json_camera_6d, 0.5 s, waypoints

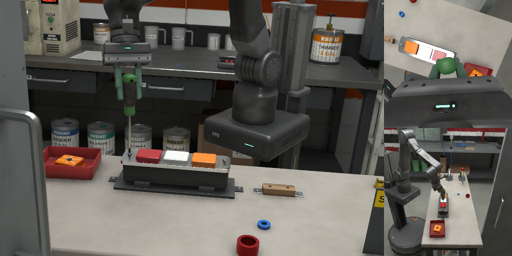R -150 -80 1070, 8 100 -4, -95 6 -30, 33. Base. Camera 546, 5 -93 -36
{"arm": {"position": [-0.150, -0.080, 1.070], "rotation": [0.300, -0.059, -0.952, -0.951, 0.064, -0.304], "gripper": 0.033}, "base": [0.000, 0.000, 0.000]}

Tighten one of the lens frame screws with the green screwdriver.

{"arm": {"position": [-0.147, -0.077, 1.071], "rotation": [-0.509, -0.128, -0.851, -0.816, -0.242, 0.525], "gripper": 0.023}, "base": [0.000, 0.000, 0.000]}
